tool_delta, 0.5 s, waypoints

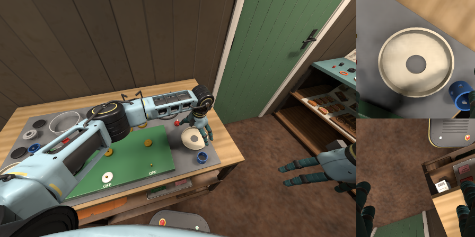R 370 391 104, 0 100 -1, -99 0 11, 112, tips 19 -66 131, 19 66 131, -19 66 131, -19 -66 131. L 84 535 357, 0 100 0, 71 0 -70, 112, tips 19 79 123, 19 -81 121, -19 -82 121, -19 80 123. Base. Camera 611, 0 77 64, 100 0 0

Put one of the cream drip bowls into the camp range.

R500500500i500500500m500500500r500500500 L499500508500500500490t500477508i500522510m500522509r500481508 B500500500
